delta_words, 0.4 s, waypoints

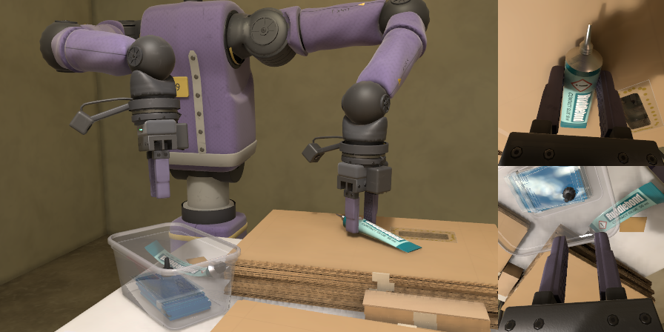R -125 143 655, 4 99 -13, -41 14 90, 23. L 166 210 707, -1 100 1, 82 0 58, 28. Camera 284, 0 17 99, 100 2 0

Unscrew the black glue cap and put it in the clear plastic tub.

R left 5 up 15 away 13 tipaway 0 L down 2 tipaway 0 open 16
